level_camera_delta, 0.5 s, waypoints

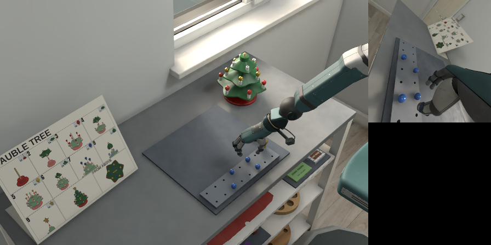R 226 1122 1045, 0 99 12, -100 0 -3, 46, tips 15 16 124, 24 77 125, 6 78 125. Camera 1195, 0 68 73, 100 0 0

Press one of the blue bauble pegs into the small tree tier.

R501516499500500500481t500508500i500493500m500493500
